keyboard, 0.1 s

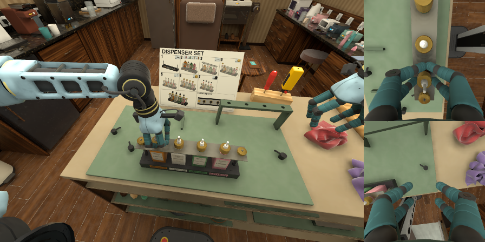R 398 289 260, 0 100 0, 96 0 -29, 43, tips 18 -30 131, 19 30 131, -19 30 131, -19 -30 131. L -66 383 261, 15 99 -1, -14 1 -99, 0, tips 19 9 127, 19 -3 124, -19 -21 131, -19 21 131. Base. Camera 547, 0 74 67, 100 0 0

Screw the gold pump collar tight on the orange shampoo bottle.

L> a2 s3 e12
